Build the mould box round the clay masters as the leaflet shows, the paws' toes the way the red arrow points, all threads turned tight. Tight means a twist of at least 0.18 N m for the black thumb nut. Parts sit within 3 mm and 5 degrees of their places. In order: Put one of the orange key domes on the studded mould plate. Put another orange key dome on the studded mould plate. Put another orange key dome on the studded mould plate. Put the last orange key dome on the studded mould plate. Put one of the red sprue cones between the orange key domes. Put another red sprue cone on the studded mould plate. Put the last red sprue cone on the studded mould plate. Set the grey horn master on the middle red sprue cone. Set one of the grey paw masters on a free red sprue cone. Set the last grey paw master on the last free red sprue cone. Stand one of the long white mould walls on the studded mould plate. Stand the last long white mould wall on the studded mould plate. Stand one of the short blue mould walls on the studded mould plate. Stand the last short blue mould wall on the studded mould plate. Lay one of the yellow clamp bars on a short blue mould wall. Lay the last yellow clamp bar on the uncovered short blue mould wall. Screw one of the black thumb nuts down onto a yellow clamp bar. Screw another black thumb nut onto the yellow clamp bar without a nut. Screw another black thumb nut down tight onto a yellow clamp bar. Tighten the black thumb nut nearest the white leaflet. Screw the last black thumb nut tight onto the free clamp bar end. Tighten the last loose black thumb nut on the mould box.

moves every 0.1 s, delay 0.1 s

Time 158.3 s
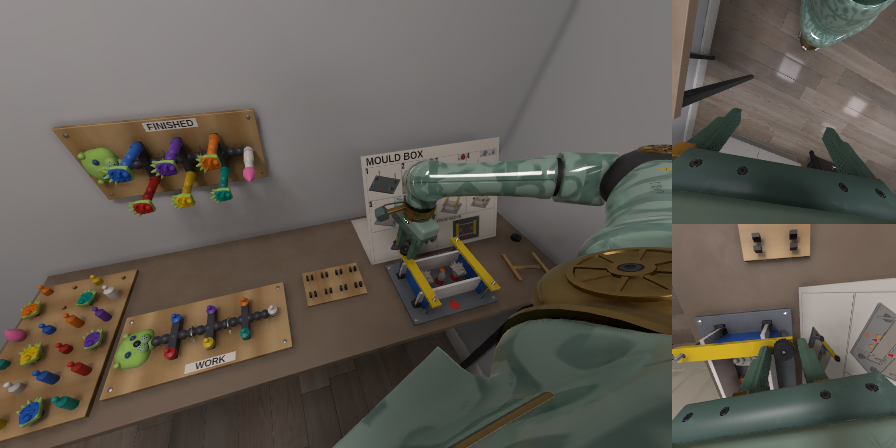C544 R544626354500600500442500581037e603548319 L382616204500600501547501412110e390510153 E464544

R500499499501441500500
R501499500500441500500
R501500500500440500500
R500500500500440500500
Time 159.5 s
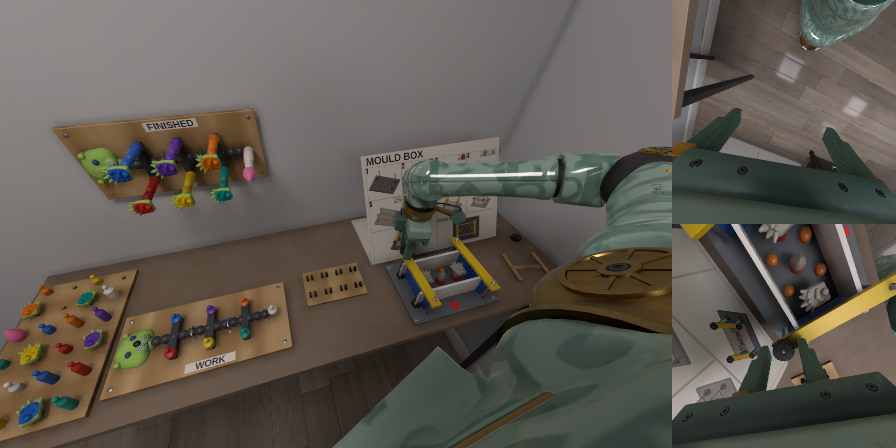C544 R544626354500600499505499400037e604549319 L382616204500600501547501412110e390510153 E464544

R500500500501440500500
R501499500500440500500
R500499500500441500500
R500500500501441500500
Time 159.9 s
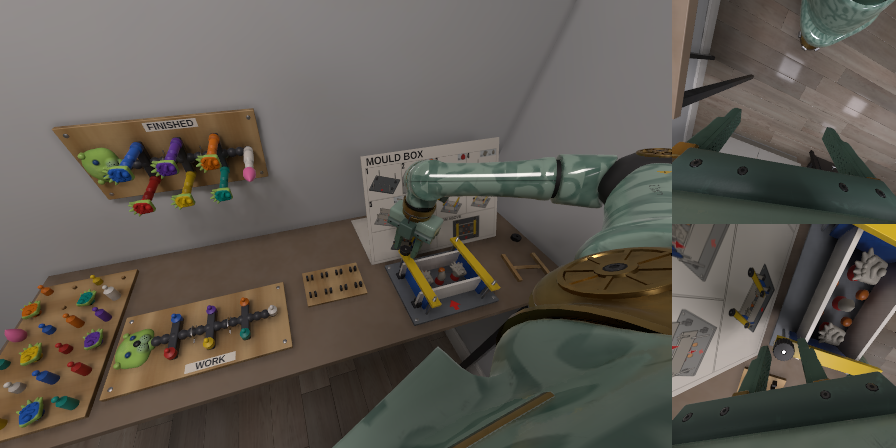C544 R544626354501600499588499452037e603550319 L382616204500600501547501412110e390510153 E464544

R500500500501440500500
R501499499500440500500
R500499499500441500500
R500500500500441501500
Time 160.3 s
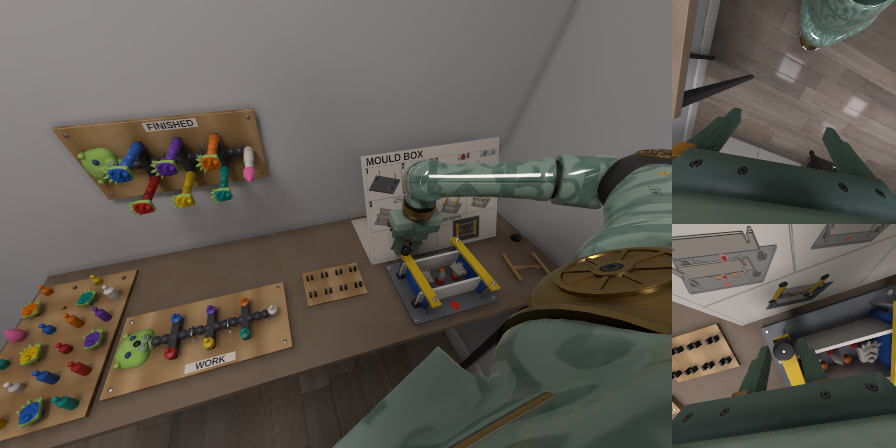C544 R544626354501600500596499528037e603550319 L382616204500600501547501412110e390510153 E464544

R500500500500449501463
R501500500500490500500
R500499500500534500500e500496501
R500500500500556500500
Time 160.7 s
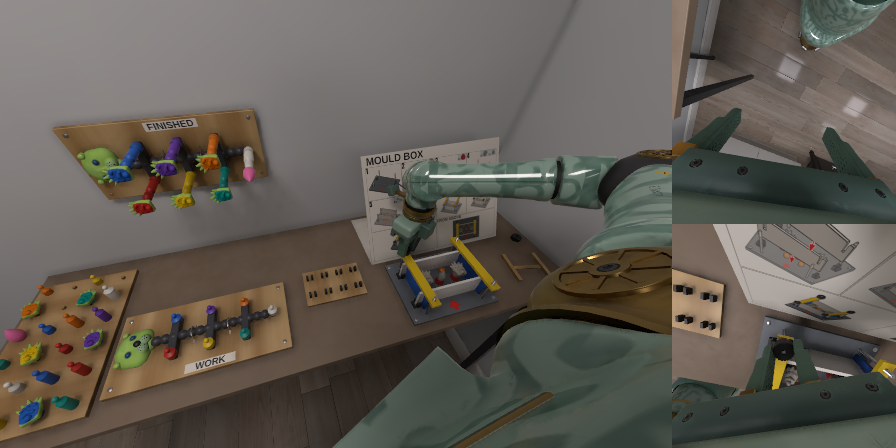C544 R544626354501600500584500554025e603549319 L382616204500600501547501412110e390510153 E464544

R500500500501560500500
R500500500500560500500
R500500500500560500500
R500500500500559500500
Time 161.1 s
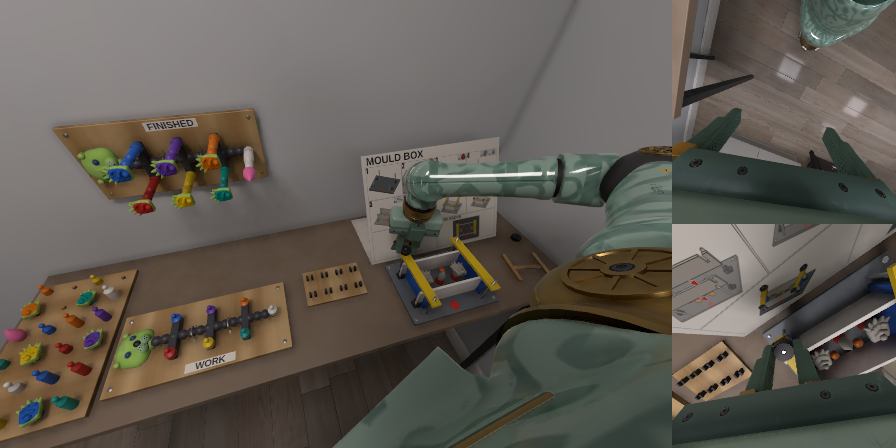C544 R544626354500600500598500478025e603549319 L382616204500600501547501412110e391509153 E464544

R500500500500559500500
R500500500500560500500
R500500500500560500500
R500500500500560500500
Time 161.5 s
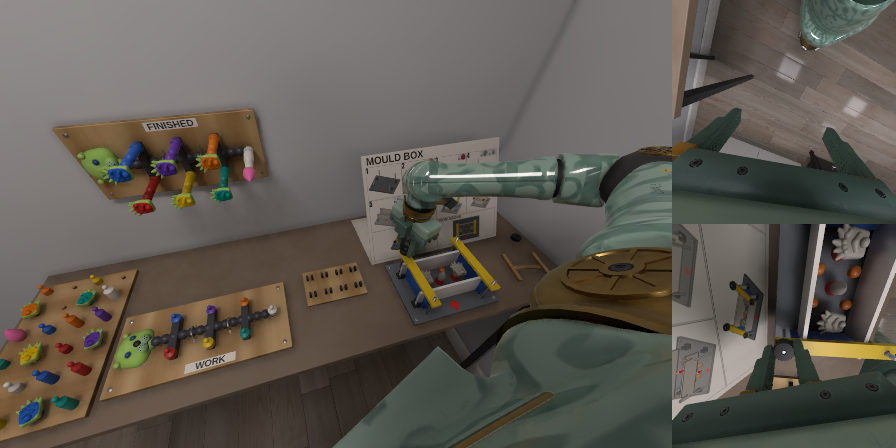C544 R544626354500600500544500410025e603549319 L382616204500600501547501412110e390509153 E464544

R500500500500560500500
R500500500500559500500
R500500499500559500500
R500500499500560500500
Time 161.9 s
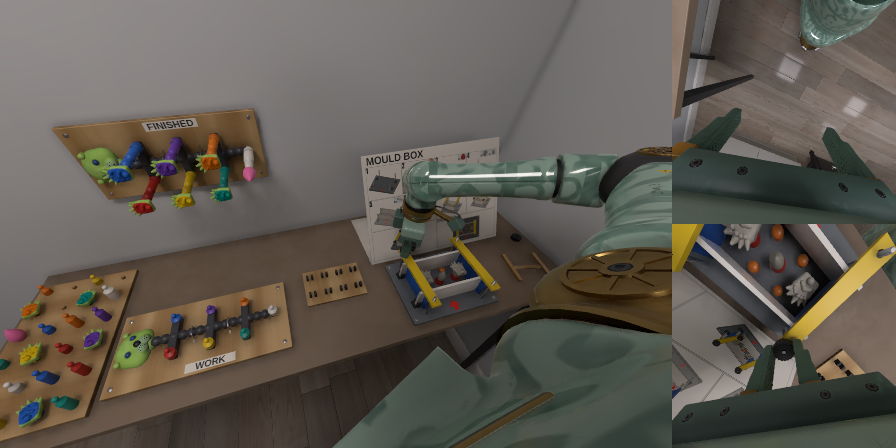C544 R544626354501600500457501410025e603549319 L382616204500600501547501412110e390509153 E464544

R500500499500560500500
R500500499500559500500
R500500499500559500500
R500500499500560500500
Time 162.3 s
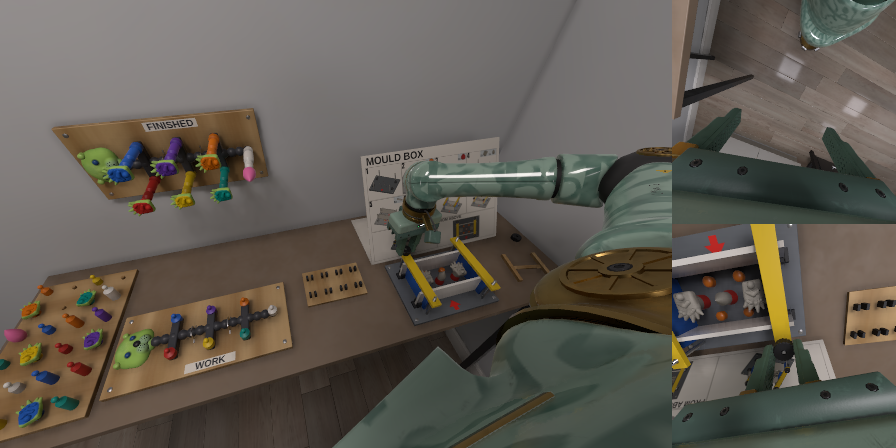C544 R544626354501600500401501488025e603549319 L382616203500600501547501412110e390509153 E464544

R500500499500560500500
R500500499500560500500
R500500499500560500500
R500500499500559500500
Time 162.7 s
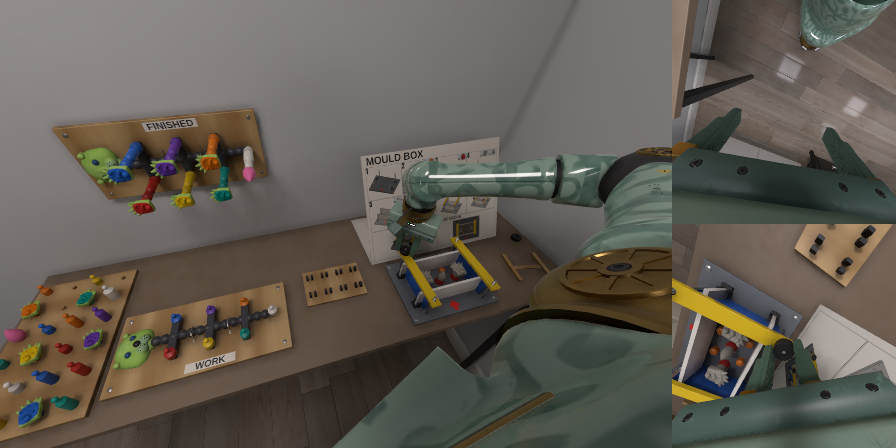C544 R544626354501600500429501571025e603549319 L382616203500600501547501412110e390509153 E464544

R500500499500555500500
R500500499500535500500
hold
R500500499500502500500
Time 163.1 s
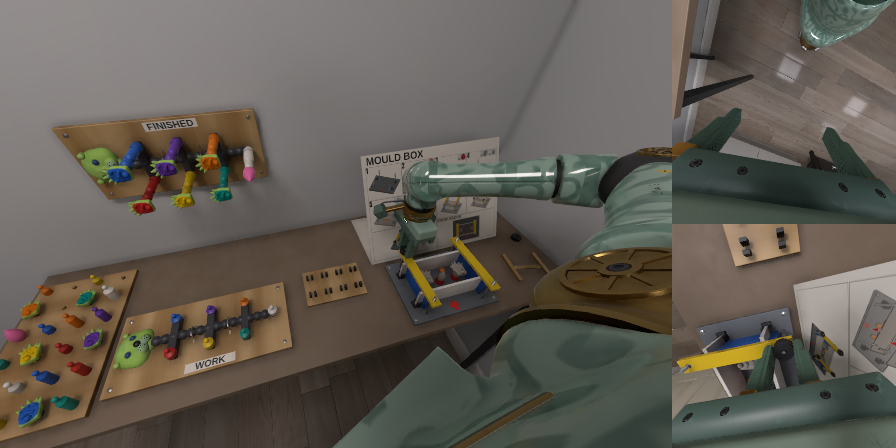C544 R544626354501600500474500597025e603549319 L382616203500600501547501412110e390509153 E464544

hold
hold
R500500499500475500511
R500500499501450500500
R500500500501440500500
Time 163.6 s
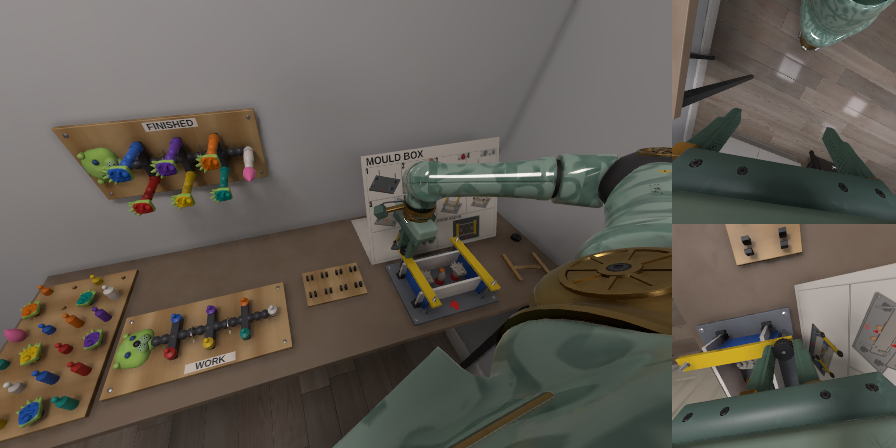C544 R544626354501600500452500588037e603549319 L382616203500600501547501412110e390509153 E464544

R500499500500440500500
R500499500500440500500
R500500500500440501500
R501500500500441501500e499497501
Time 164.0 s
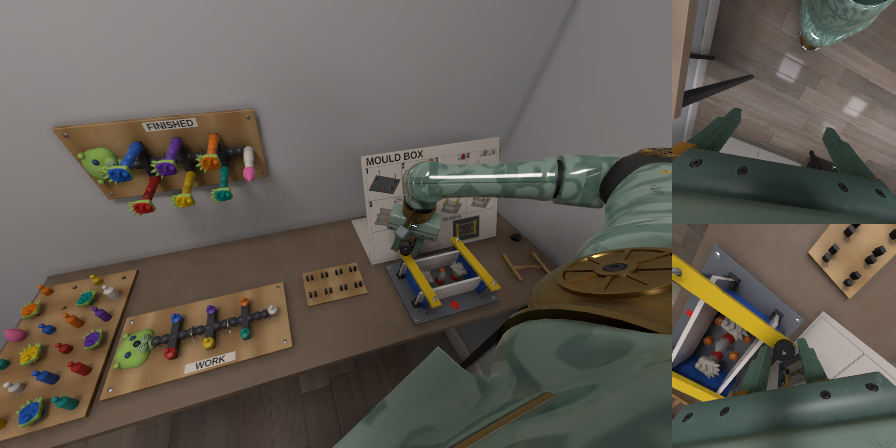C544 R544626354500600501401500516036e604549319 L382616203500600501547501412110e390509153 E464544

R501499500500441500500
R500499500501440500500
R500500500501440500500
R500500500500441500500
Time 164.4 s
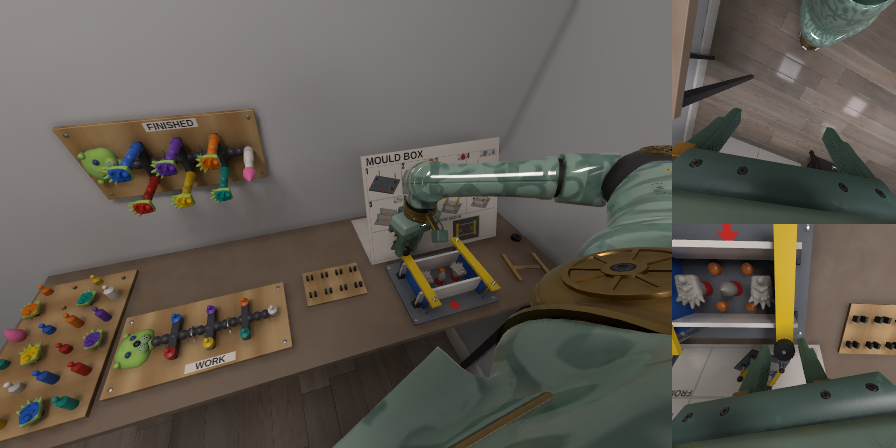C544 R544626354499600500419500442036e604548319 L382616204500600501547501412110e390510153 E464544

R500500500500441500500
R500500500500440500500
R500499500501440500500
R500499500501441500500
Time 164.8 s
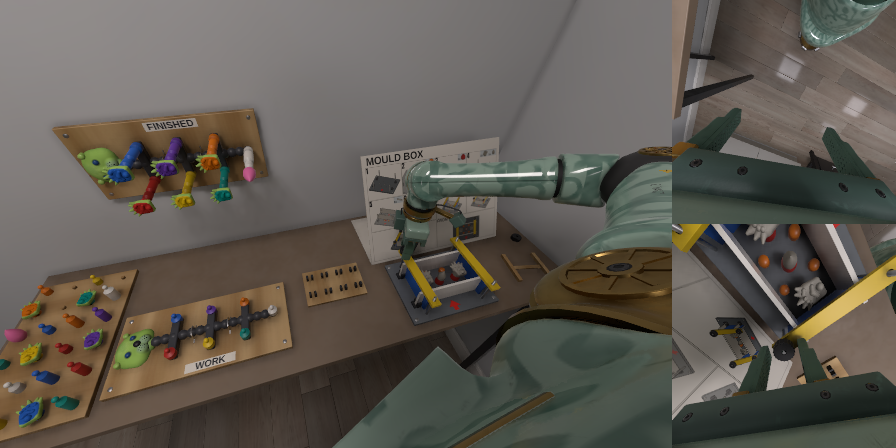C544 R544626354500600499506499400036e603549319 L382616204500600501547501412110e390510153 E464544

R501500500500441500500
R500500499500440500500
R500500500501440500500
R500500500501441500500
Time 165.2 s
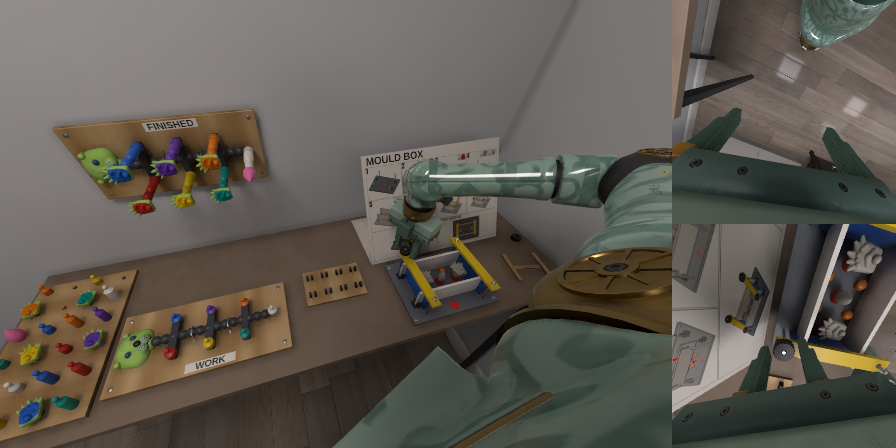C544 R544626354500600499575499433036e603550319 L382616204500600501547501412110e390510153 E464544

R501499500500441500500
R501499500500440500500
R500500500501440500500
R500500499501441501500
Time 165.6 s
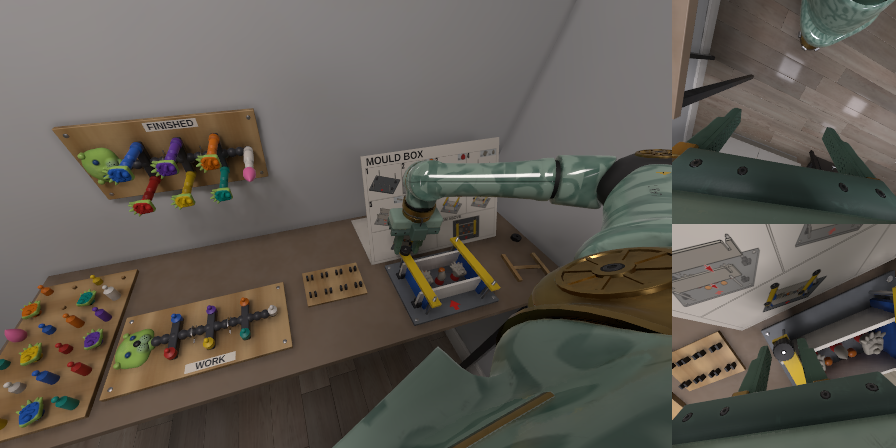C544 R544626354501600499599499517036e603550319 L382616204500600501547501412110e390510153 E464544

R500499499500449501463
R500499500500490500500
R500500500500535500500
R500500500500556500500e500496501
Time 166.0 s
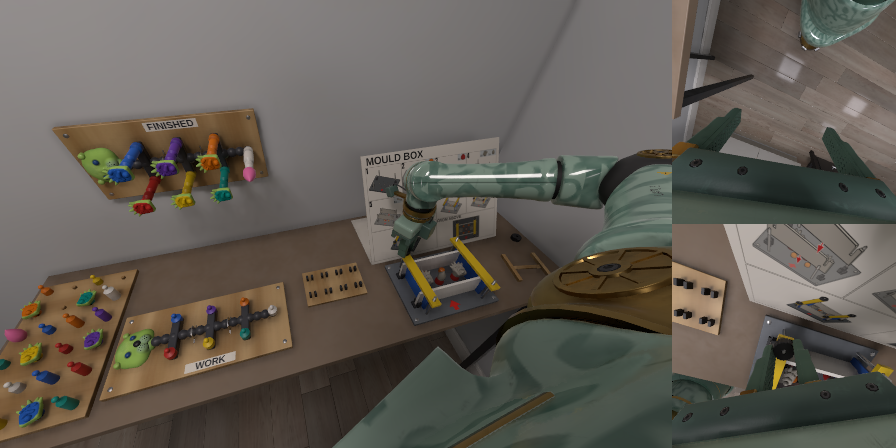C544 R544626354501600500573499569025e603550319 L382616204500600501547501412110e390510153 E464544

R500500500500559500500
R500500500500560500500
R500500500500560500500
R500500500500559500500
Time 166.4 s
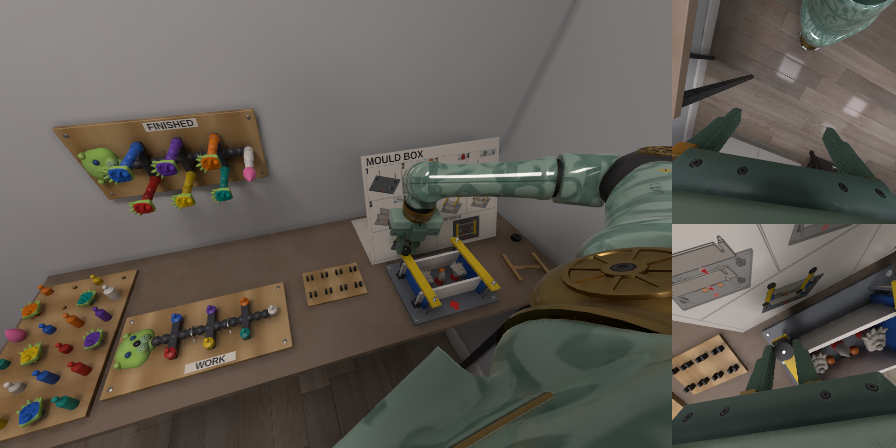C544 R544626354501600500599499489025e603549319 L382616204500600501547501412110e390510153 E464544

R500500500500559500500
R500500500500560500500
R500500500500560500500
R501500500500560500500
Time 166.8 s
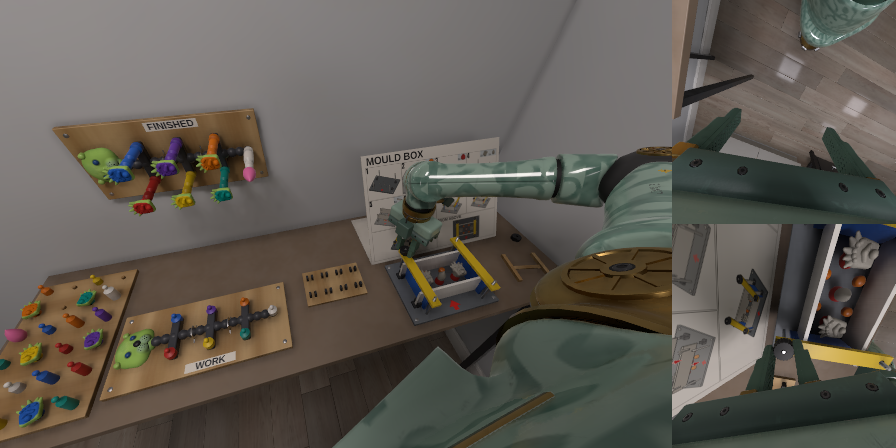C544 R544626354501600500554500416025e603549319 L382616204500600501547501412110e390510153 E464544

R501500500500560500500
R501500500500560500500
R501500499500559500500
R501500499500559500500
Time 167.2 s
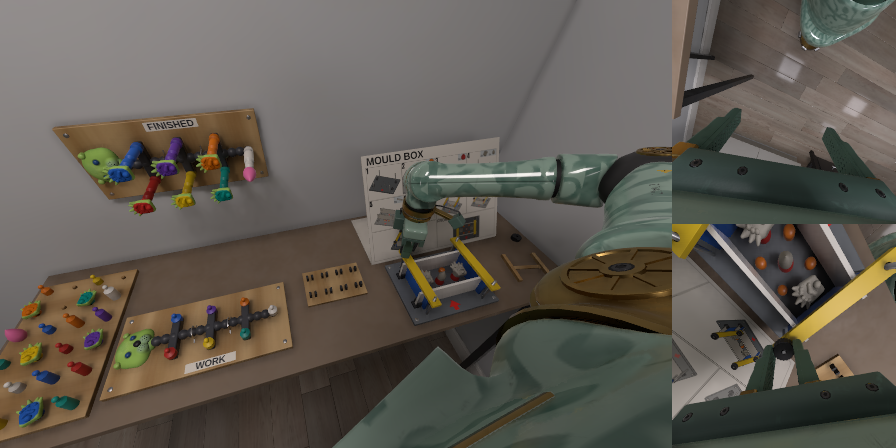C544 R544626354501600500457501410025e603549319 L382616204500600501547501412110e391510153 E464544

R500500499500560500500
R500500499500560500500
R500500499500559500500
R500500499500559500500
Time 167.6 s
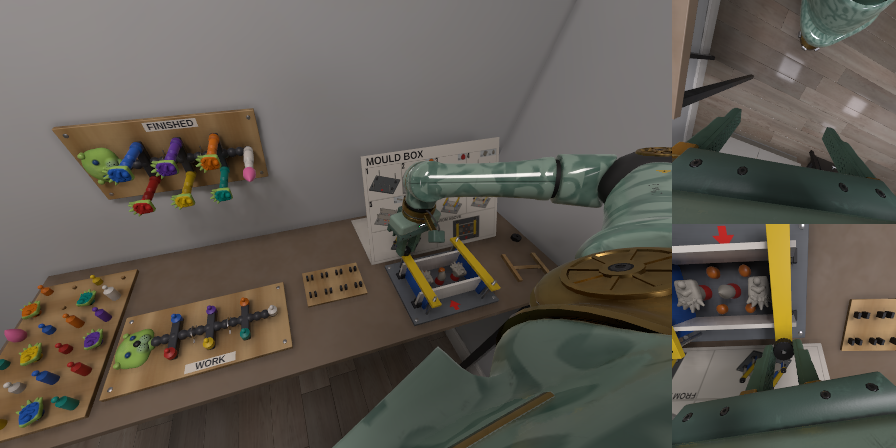C544 R544626354501600500403501477025e603549319 L382616203500600501547501412110e390510153 E464544

R500500499500560500500
R500500499500560500500
R500500499500560500500
R500501499500560500500
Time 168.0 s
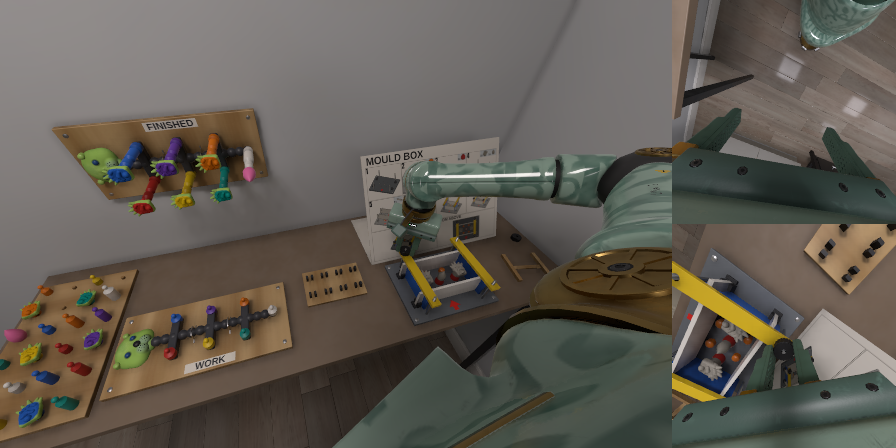C544 R544626354501600500421501562025e603549319 L382616204500600501547501412110e390510153 E464544

R500501499501555500500
R500500499501534500500
R500500499500513500500
hold
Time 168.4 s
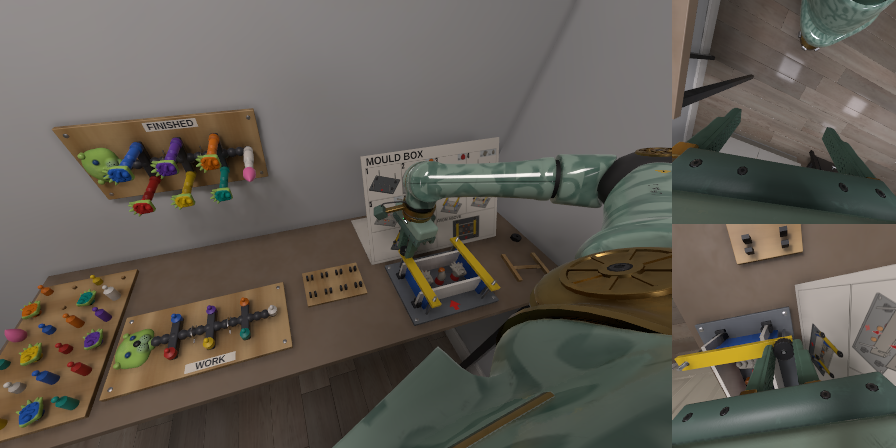C544 R544626354501600500473500596025e603549319 L382616204500600501547501412110e390510153 E464544

hold
R500500499500499501511
hold
R500500500500500500500
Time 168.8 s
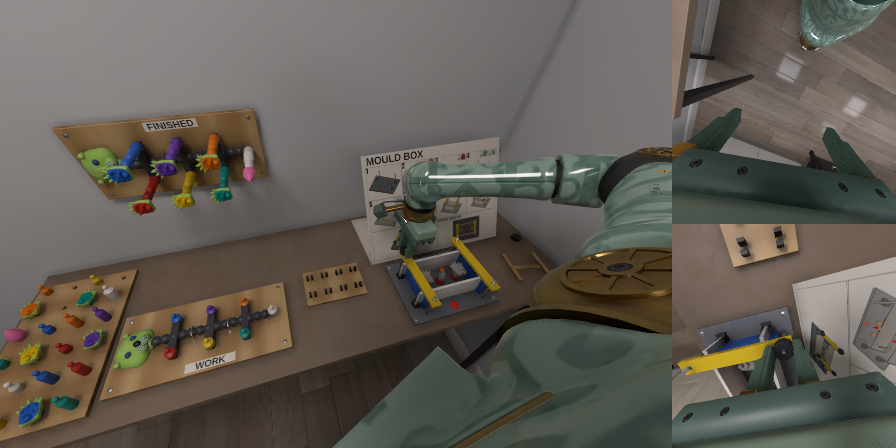C544 R545626354501600500475500597036e603549319 L382616204500600501547501412110e390510153 E464544

hold
R500498500
R500491500
R502484501
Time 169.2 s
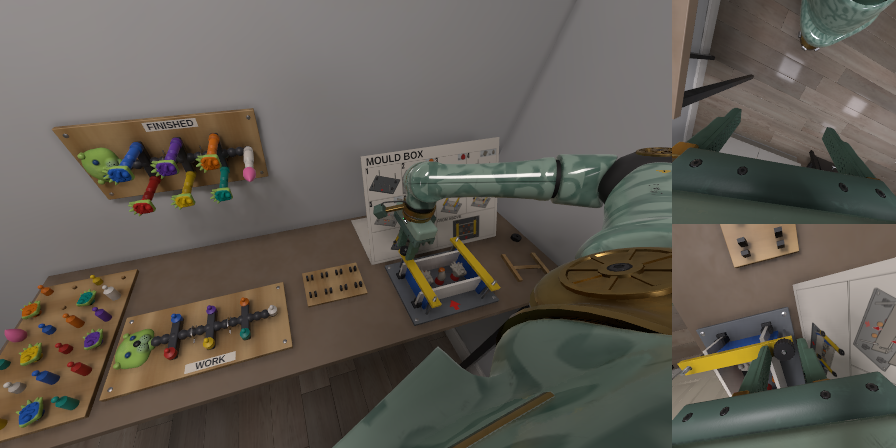C544 R544626354501600500475500597036e603549319 L382616204500600501547501412110e390510153 E464544

R512483507502497499500
R523485513504495498500
R535485520506492496500
R543485525507490495500
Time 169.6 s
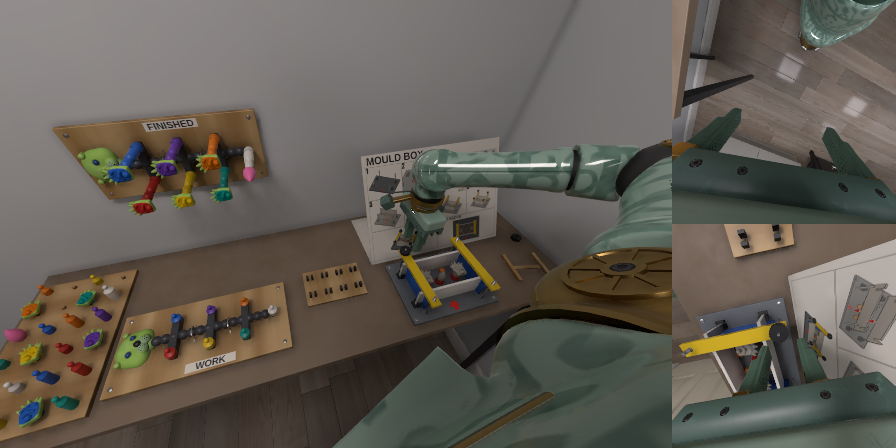C544 R551619358503600504470497595036e607542315 L382616204500600501547501412110e390510153 E464544

R546486527508488494500
R546486527509487492464e512484484
R547485527510486491500e511488484
R547485528510486491500
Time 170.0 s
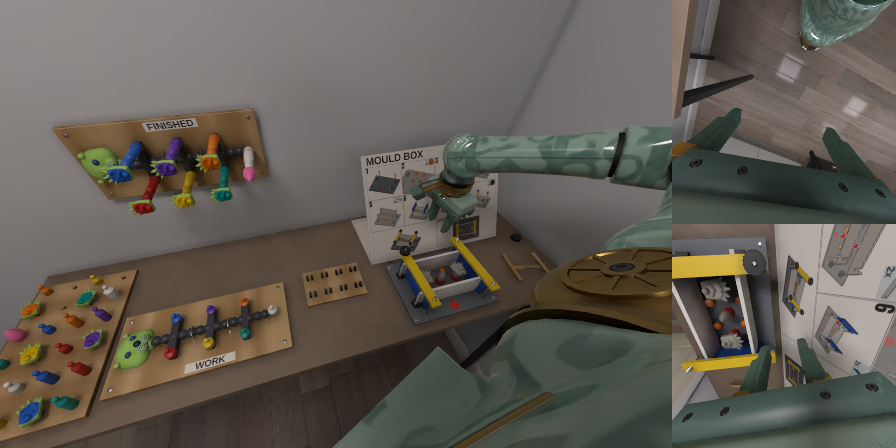C544 R569613368510598516454490588032e611536310 L382616203500600501547501412110e390509153 E464544

R548486527510486490500
R547487526509485489500
R547486527509485488500
R547486527509486488500
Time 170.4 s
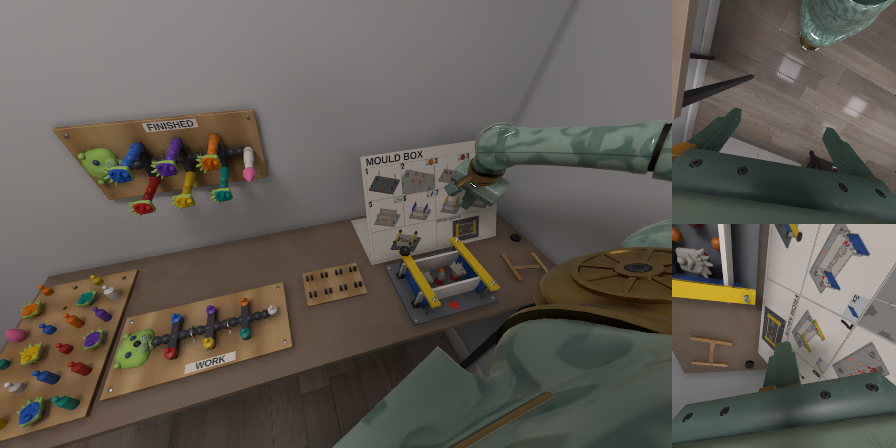C544 R592607381519592534432487573000e615531303 L382616204500600501547501412110e390510153 E464544

R547487527508488488500
R547488527507489488500
R546491529507489488500
R542495530506490489500
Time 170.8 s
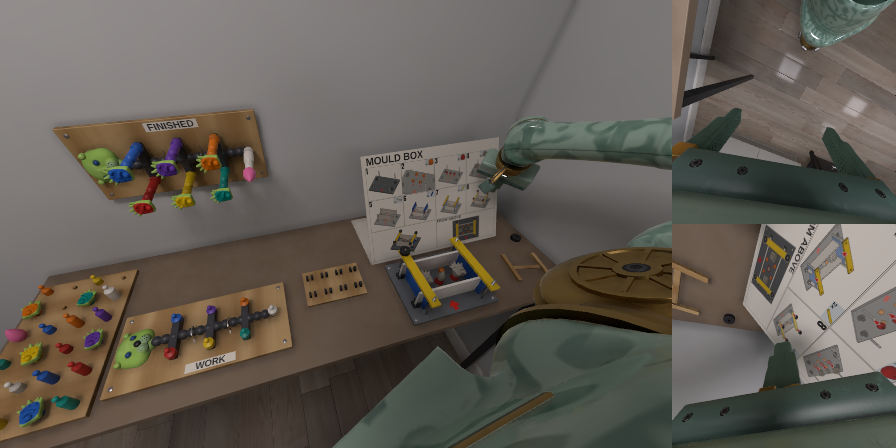C544 R610602392527585546420492560000e616529302 L382616204500600501547501412110e390510153 E464544

R532501527505493491500
R521505522504495494500
R510504513502498497500
hold
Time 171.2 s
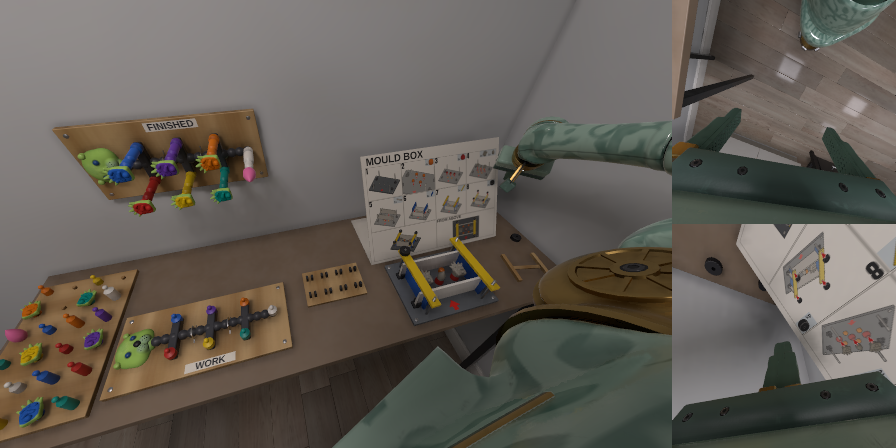C544 R625602404531577556413500549000e614534306 L382616204500600501547501412110e390510153 E464544

R499500500
hold
hold
hold
R503508505
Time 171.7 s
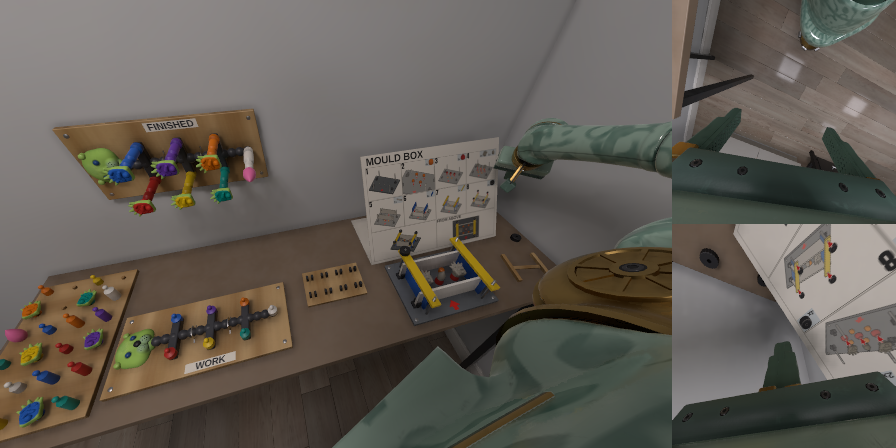C544 R625602404532577556413500549000e614534306 L382616204500600501547501412110e390510153 E464544

R507515510
R508518513
R506516512
R498510506
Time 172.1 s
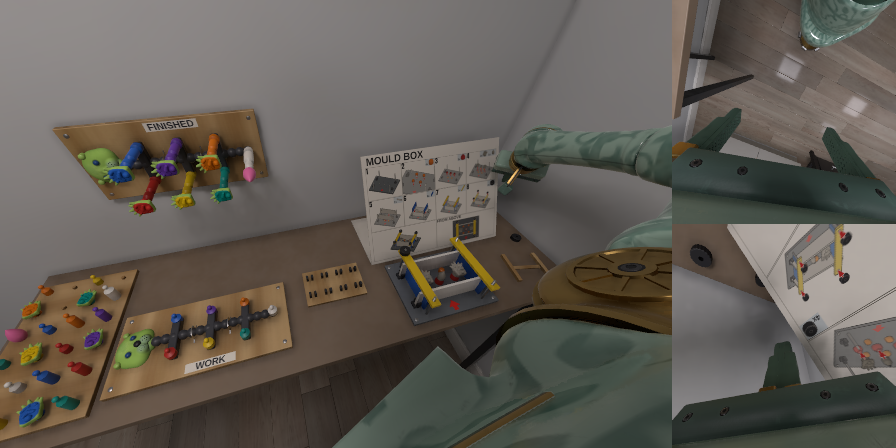C544 R628608408531577556413500549000e610540311 L382616204500600501547501412110e390510153 E464544

R491504499
R487501496
R486500496
R485500496
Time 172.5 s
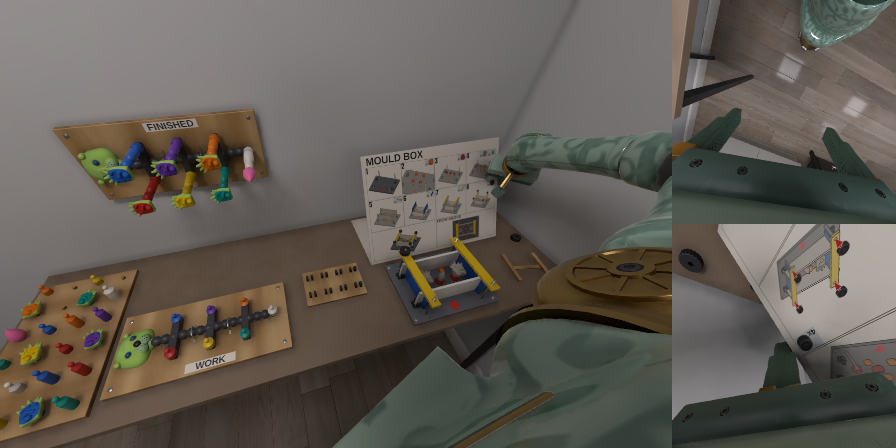C544 R625610409532577556413500549000e610540312 L382616204500600501547501412110e390510153 E464544

R484500496
R484500495
R485500496
R491500498
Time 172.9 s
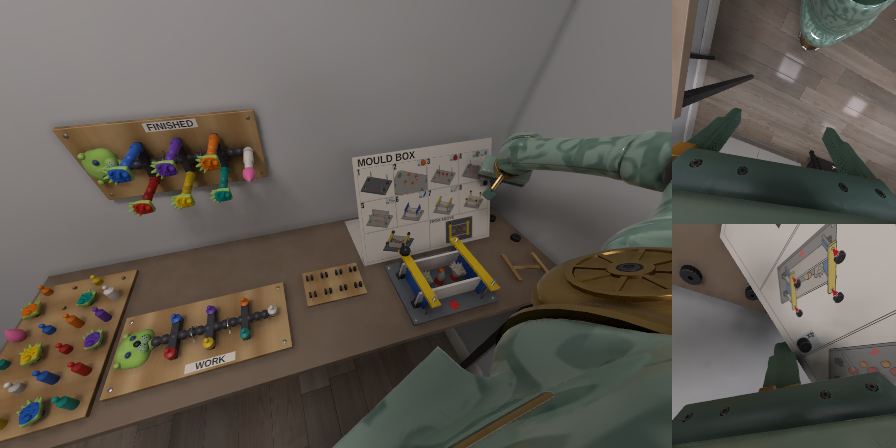C544 R619610407532576556413500550000e611539311 L382616204500600501547501412110e390510153 E464544

hold
R501498499
R504495497
R502489494
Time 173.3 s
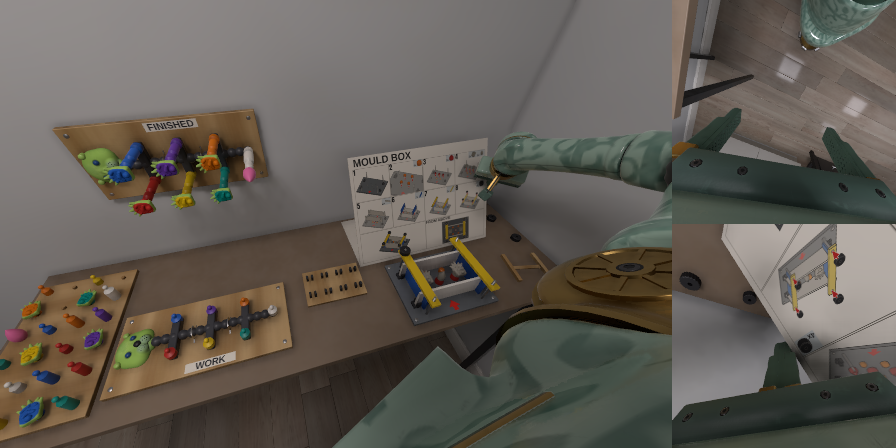C544 R617610406532577556413500549000e611538310 L382616204500600501547501412110e390510153 E464544

R498484490
R496483489e507492489
R496486490
R497492494
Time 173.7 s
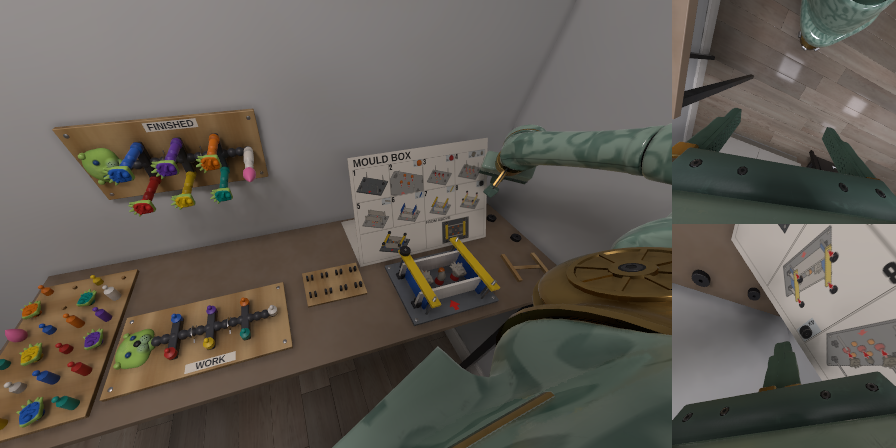C544 R616604403532576556413500549000e613535307 L382616204500600501547501412110e390510153 E464544

hold
hold
hold
R509505493499502502500
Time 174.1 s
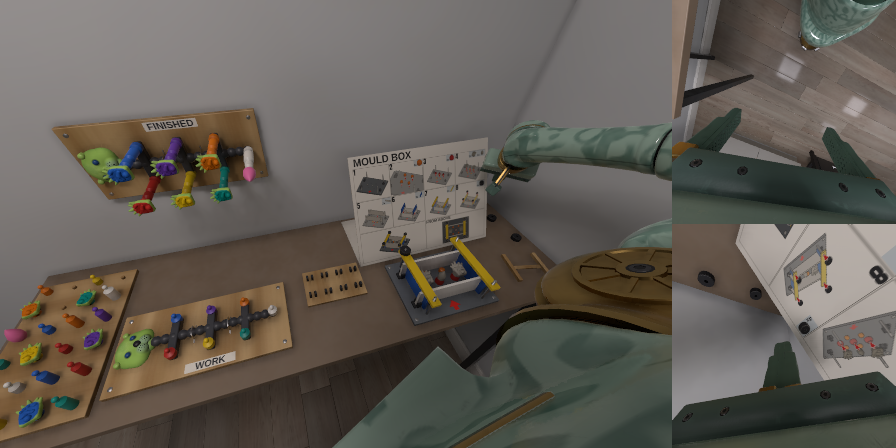C544 R615602401532577556413500549000e614533305 L382616203500600501547501412110e390509153 E464544

R518511485497506504500
R526520477495510506500
R530529473493514508540
R531536474492518509540
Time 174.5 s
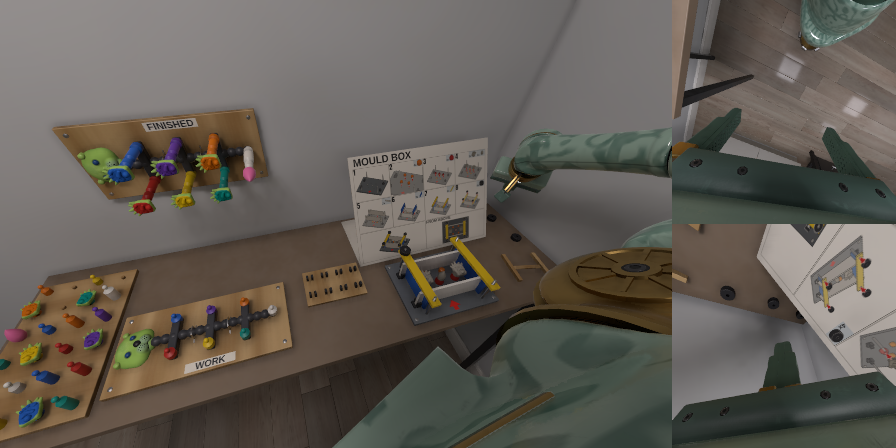C544 R626611392532583546421497561005e615532304 L382616204500600501547501412110e390509153 E464544

R528542477491519508540
R525545481491519507511
R523545485492518506500
R518538489494514504500
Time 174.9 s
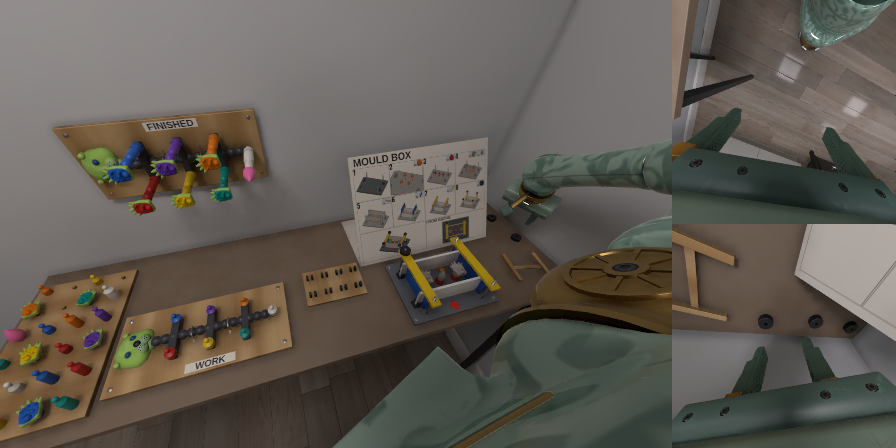C544 R636628385532590528439497579047e613537308 L382616204500600501547501412110e390509153 E464544

R513528493496509502500
R507515497
R502504499499501500500
hold
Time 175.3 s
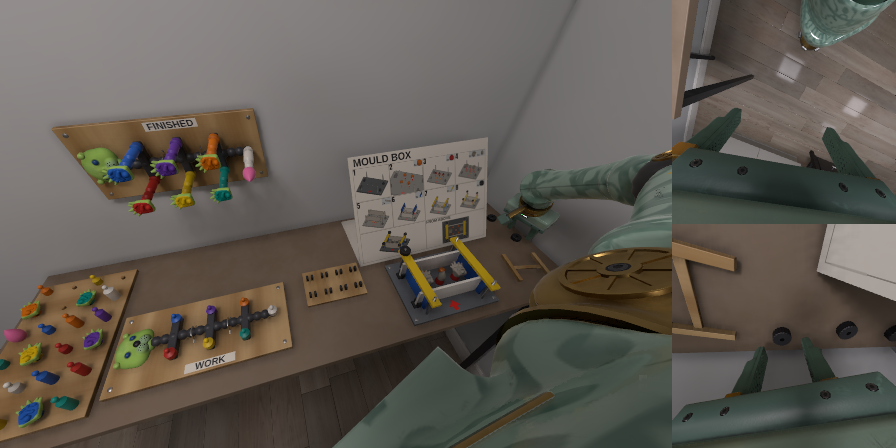C544 R640638382532593520449500586047e608546314 L382616203500600501547501412110e390509153 E464544

hold
R502506501
R503513502
R504515502
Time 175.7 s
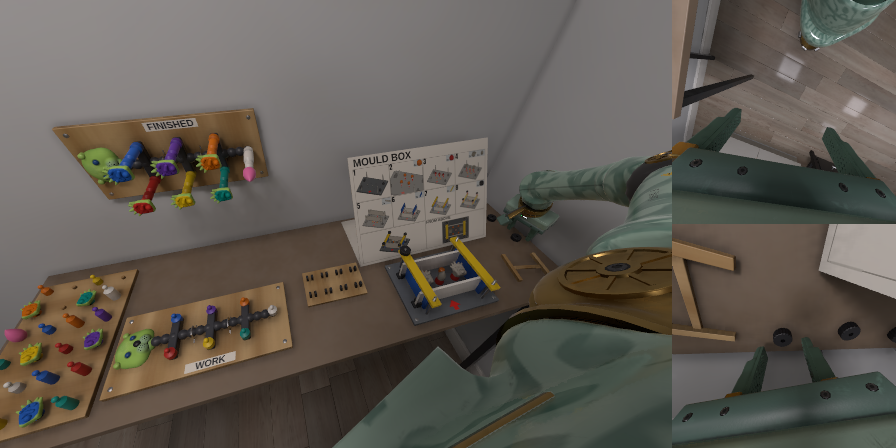C544 R641641383532593519449500586047e607548315 L382616204500600501547501412110e390509153 E464544

R504512502
R503506501
hold
hold
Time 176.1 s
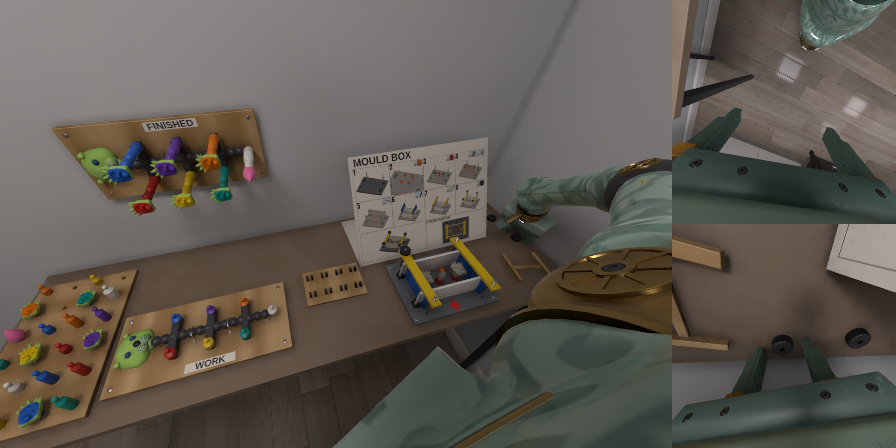C544 R642644383532593519449500586047e605552317 L382616203500600501547501412110e390509153 E464544

R500500499500500500460
R500500500500500500460
R500499500500500500460
R500499500500500500490
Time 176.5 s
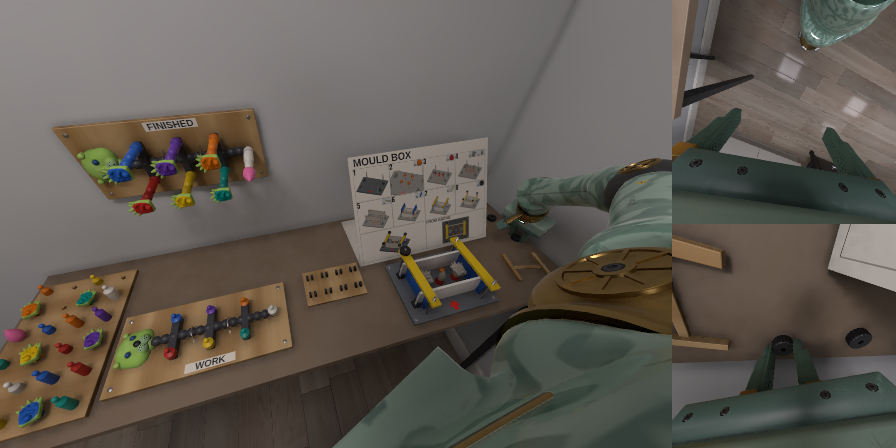C544 R642644383532593519449500586025e605552317 L382616203500600501547501412110e390509153 E464544

R500499500500500500490
R500500500500500500490
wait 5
R495489497499495500500
R489477493496489501500
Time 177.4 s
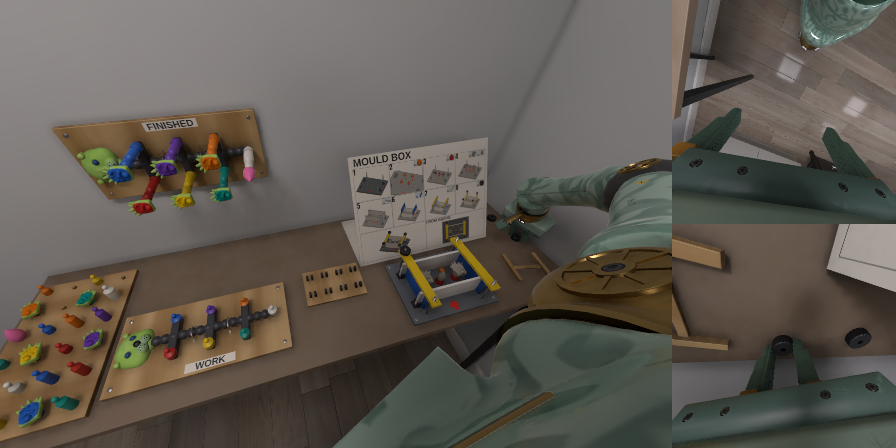C544 R641643383532593519446501584025e606550315 L382616203500600501547501412110e390509153 E464544

R481468487493480503500
R474465482491470504500
R469466477490463505500e519468471
R466470474490459505500
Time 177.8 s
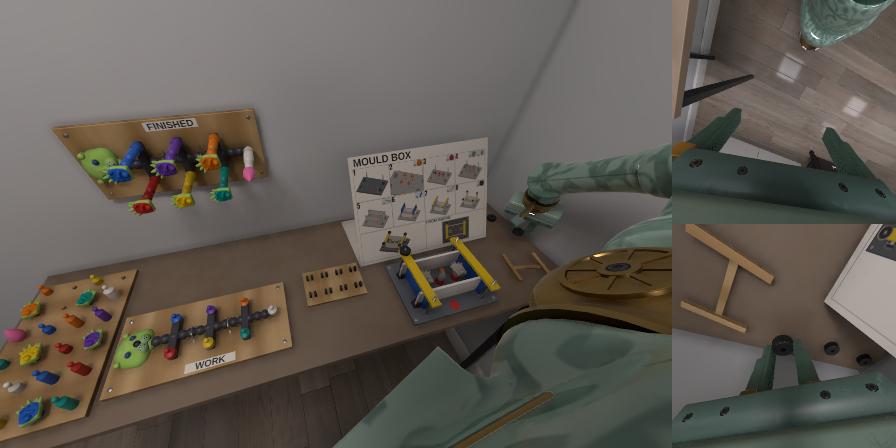C544 R633630377522596519421506562025e612538309 L382616204500600501547501412110e390509153 E464544

R465475473491458505500
R466478473493457506500
R466481473495457507500
R467482471498457507500
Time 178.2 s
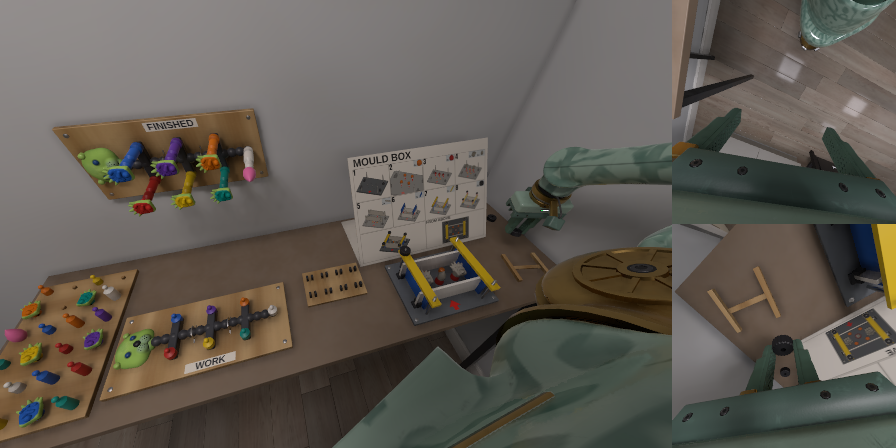C544 R616619364501599516400502495025e619527294 L382616204500600501547501412110e390510153 E464544

R468483469500456507500
R469483467502456507500e510499467
R470485464504457507500e510503463
R472489460506458508500e509506460
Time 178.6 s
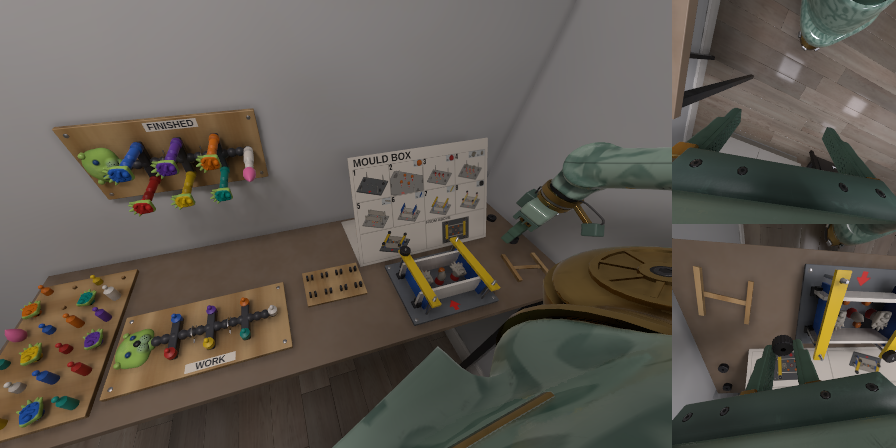C544 R603612350482598513424495435025e623525280 L382616204500600501547501412110e390510153 E464544

R474496457507460508500
R475504458508464507500
R479511467507472506500
R484514478505481504500
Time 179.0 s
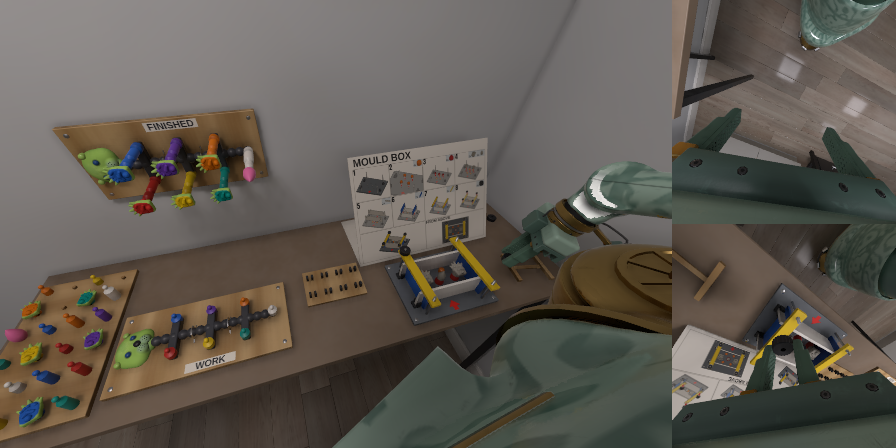C544 R592614333466594510467499406025e625530265 L382616204500600501547501412110e390510153 E464544

R491509490502490502500
hold
hold
hold
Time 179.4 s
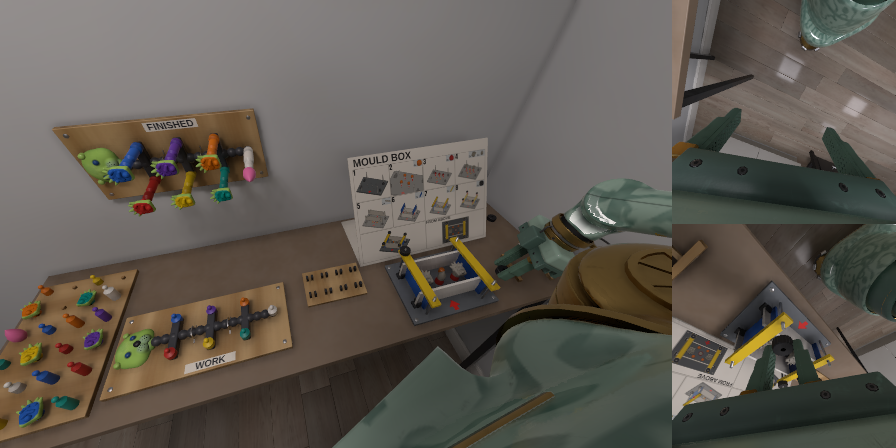C544 R590616331464593509475500403025e626531264 L382616204500600501547501412110e390510153 E464544

hold
R499509498
R498517497500500501500e501510502
R498517498e501511503
R500513499e500507505
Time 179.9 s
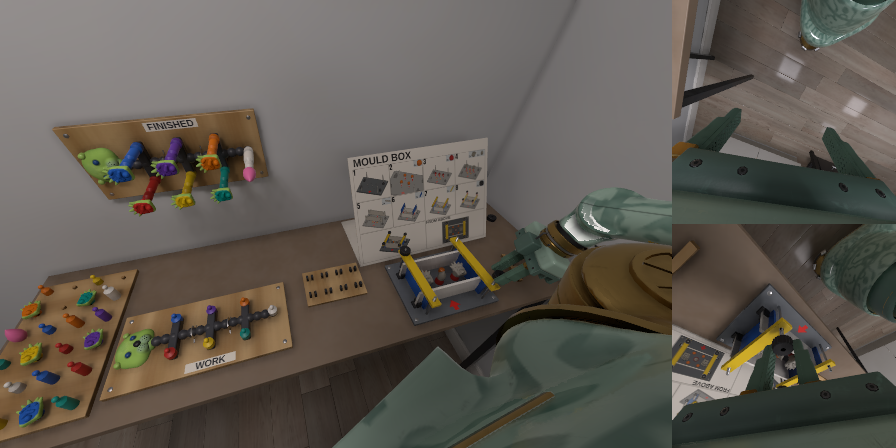C544 R589621330463592509475499403025e626534265 L382616204500600501547501412110e390510153 E464544

R500511500e500505505
R500510500e500506504
R500507500
hold
